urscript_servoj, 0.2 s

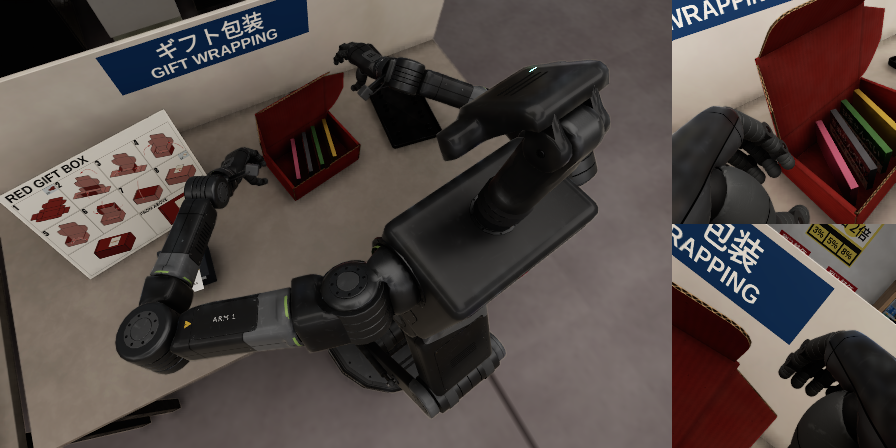R joints 39 38 -44 113 10 -64 53, 560 -161 1022, 46 9 -88, 89 3 46, 66, tips 15 7 124, 21 88 126, 4 87 125, -12 86 121, -28 88 109. L joints 63 64 -79 107 87 -31 22, 458 179 966, -10 -47 -88, -92 37 -9, 33, tips 15 -23 124, 21 -71 125, 4 -72 125, -13 -73 122, -27 -75 109. Torso joints 369. Base. Camera -60 317 1818, 31 -23 -92, -57 -82 1
servoj([0.6780, 0.6615, -0.7608, 1.9673, 0.1673, -1.1217, 0.9226]) # right
rq_move(80) # right
set_thumb([0.015, 0.007, 0.124]) # right
set_index([0.021, 0.088, 0.126]) # right
set_middle([0.004, 0.087, 0.125]) # right
set_ring([-0.012, 0.086, 0.121]) # right
set_little([-0.028, 0.088, 0.109]) # right
servoj([1.0910, 1.1161, -1.3777, 1.8622, 1.5201, -0.5471, 0.3763]) # left
rq_move(167) # left
set_thumb([0.015, -0.023, 0.124]) # left
set_index([0.021, -0.071, 0.125]) # left
set_middle([0.004, -0.072, 0.125]) # left
set_ring([-0.013, -0.073, 0.122]) # left
set_little([-0.027, -0.075, 0.109]) # left
set_torso([0.369])
set_base([0.000, 0.000, 0.0000])

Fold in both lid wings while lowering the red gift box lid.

servoj([0.6968, 0.6858, -0.7262, 1.9301, 0.3126, -1.0857, 0.9054]) # right
rq_move(100) # right
set_thumb([0.015, 0.011, 0.124]) # right
set_index([0.021, 0.085, 0.126]) # right
set_middle([0.004, 0.082, 0.125]) # right
set_ring([-0.012, 0.082, 0.121]) # right
set_little([-0.028, 0.084, 0.109]) # right
servoj([1.1338, 1.1353, -1.3659, 1.9145, 1.3360, -0.6416, 0.8248]) # left
rq_move(161) # left
set_thumb([0.015, -0.021, 0.124]) # left
set_index([0.021, -0.072, 0.125]) # left
set_base([0.000, 0.000, -0.0002])
